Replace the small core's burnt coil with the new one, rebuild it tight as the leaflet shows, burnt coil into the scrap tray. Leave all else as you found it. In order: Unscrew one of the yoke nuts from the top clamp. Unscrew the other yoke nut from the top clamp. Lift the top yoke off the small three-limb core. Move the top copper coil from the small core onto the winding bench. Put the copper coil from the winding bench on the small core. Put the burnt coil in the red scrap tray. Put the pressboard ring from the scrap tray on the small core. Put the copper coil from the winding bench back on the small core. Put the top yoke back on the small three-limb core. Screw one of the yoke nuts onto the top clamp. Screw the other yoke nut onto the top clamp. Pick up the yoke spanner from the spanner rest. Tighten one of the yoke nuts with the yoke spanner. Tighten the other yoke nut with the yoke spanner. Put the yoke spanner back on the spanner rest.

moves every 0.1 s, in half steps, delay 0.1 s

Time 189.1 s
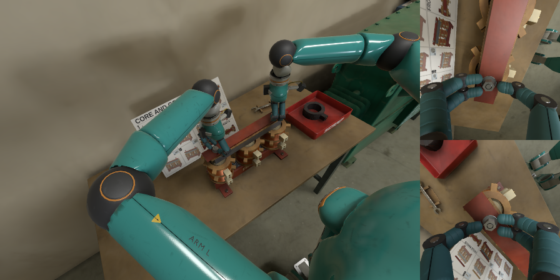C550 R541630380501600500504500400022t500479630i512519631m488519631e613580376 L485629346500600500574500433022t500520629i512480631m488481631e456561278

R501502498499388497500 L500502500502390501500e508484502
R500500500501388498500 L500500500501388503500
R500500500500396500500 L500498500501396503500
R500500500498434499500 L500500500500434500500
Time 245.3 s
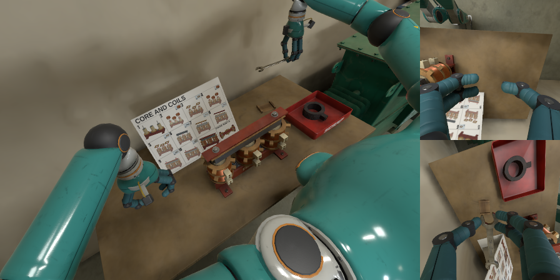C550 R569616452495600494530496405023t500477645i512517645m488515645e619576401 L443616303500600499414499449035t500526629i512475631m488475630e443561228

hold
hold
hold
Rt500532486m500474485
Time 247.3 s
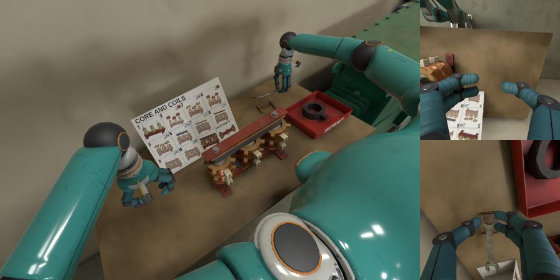C550 R566663456495600494530495405023t500476646i512516645m488514644e615598401 L444615302500600500414500449035t500526629i512475631m488475630e443561228

R499528502
hold
hold
R499520497503500502500
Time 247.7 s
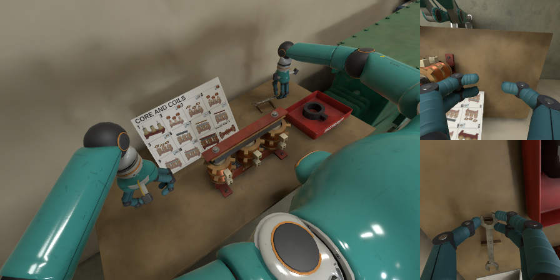C550 R566671456495600494530496405023t500476646i512516645m488514644e613602401 L444615302500600500414500449035t500526629i512475631m488475630e443561228

R498540496507500504500
R498542496
R498528499503500502500
R500524500
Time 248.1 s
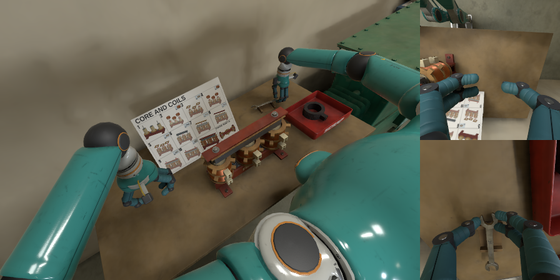C550 R566677456493600497530499405023t500476646i512516645m488514644e615606400 L444615302500600500414500449035t500526629i512475631m488475630e443561228

R501522498
hold
R500506500
hold
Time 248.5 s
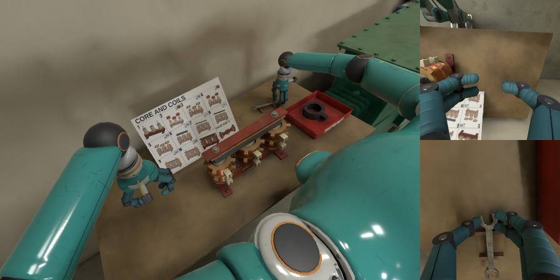C550 R566681456493600498530500405022t500475646i512516645m488514644e614607399 L444615302500600500414500449035t500526629i512475631m488475630e443561228

hold
R500502500t500526490i500481492m500481491
R500500500t500509498i500493498m500493498
R500498500t500499500i500501500m500501500
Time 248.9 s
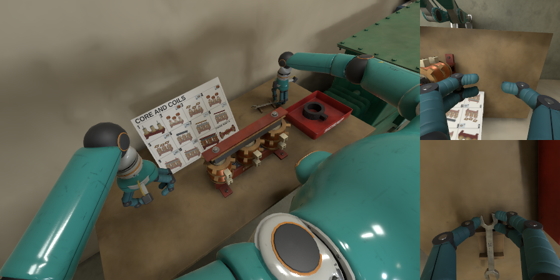C550 R566681456493600498530500405023t500475646i512516645m488514644e614608399 L444615302500600500414500449035t500526629i512475631m488475630e443561228

R500494500t500498500i500502500m500502500
R500472500t500497500i500503500m500503500
R500444500t500497500i500504500m500503500
R502418497t500489499i500516500m500516501e523454509
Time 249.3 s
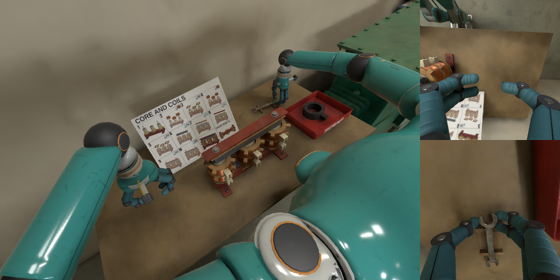C550 R565678456493600498530500405028t500472646i512519645m488517644e615607400 L443615302500600500414500449035t500526629i512475631m488475630e443561228

R504406493t500482499i500523501m500524502e527448509
R511406486t500476499i500528501m500530502e536450506
R518414474t500483500i500522501m500524502
R524418463m500515500
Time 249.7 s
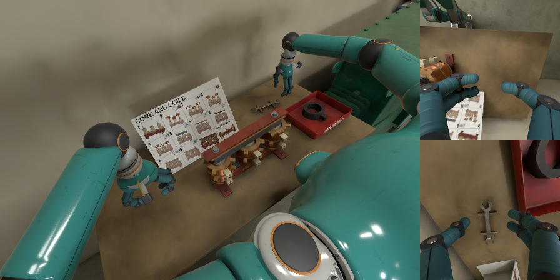C550 R567658453493600498530500405074t500452646i512544647m488542647e621597401 L443615302500600500414500449035t500526629i512475631m488475630e443561228

R532428451
R538436441
R544442431500500500500m500501500
R546448427
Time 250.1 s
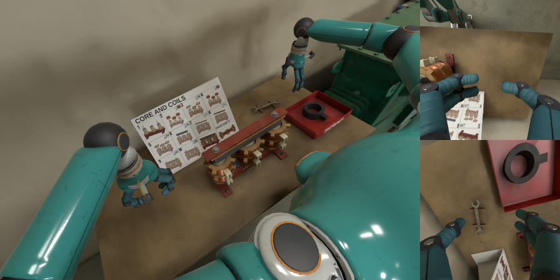C550 R574642442493600498530500405089t500446646i512552647m488553646e635589399 L443615302500600500414500449035t500526629i512475631m488475630e443561228

R545452429
R536462440e553466474
R527472455
R514486476
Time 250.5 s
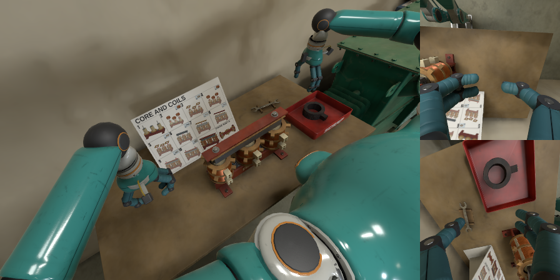C550 R583633428493600499530501405089t500446646i512552647m488553647e650581394 L444615302500600500414500449035t500526629i512475631m488475630e443561228

hold
hold
hold
hold
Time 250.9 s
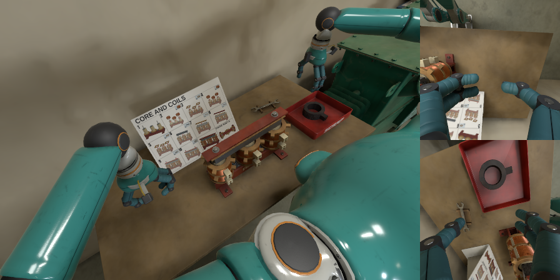C550 R584632426493600498530500405089t500446646i512552647m488553647e653580392 L443615302500600500414500449035t500526629i512475631m488475630e443561228

hold
hold
hold
hold
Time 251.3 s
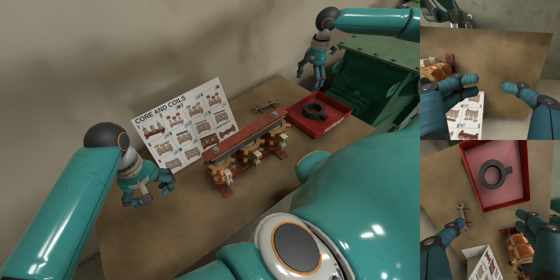C550 R584632426493600498530500405089t500446646i512552647m488553647e653580392 L444615302500600500414500449035t500526629i512475631m488475630e443561228

hold
hold
hold
hold
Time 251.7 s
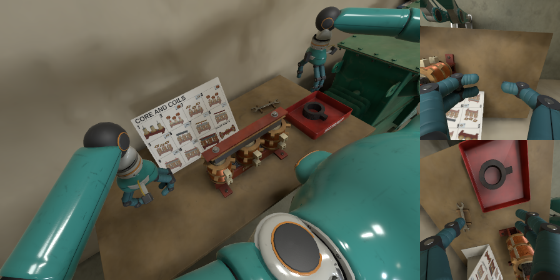C550 R584632426493600498530500405089t500446646i512552647m488553647e653580392 L444615302500600500414500449035t500526629i512475631m488475630e443561228

done
